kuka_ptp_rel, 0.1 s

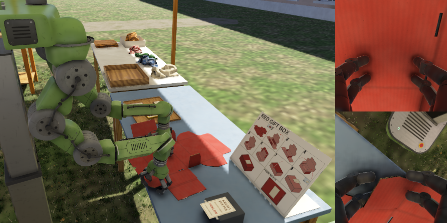R joints 3 -36 61 59 44 -111 -90, 363 -178 10, -10 15 -98, -53 83 17, 45, tips 18 -31 130, 18 30 131, -18 31 131, -18 -31 131. L joints -19 18 15 56 34 -107 -37, 533 40 17, 1 0 -100, 1 100 0, 73, tips 18 44 146, 18 -45 146, -18 -45 147, -18 45 147. Torso joints 786. Base. Camera -62 -989 848, 46 77 -45, 87 -50 3

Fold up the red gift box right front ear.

R: PTP_REL {A1 -1.24, A2 -1.53, A3 2.13, A4 0.78, A5 0.88, A6 -1.37, A7 3.64}
R: GRIP(44.5)
L: GRIP(76.0)
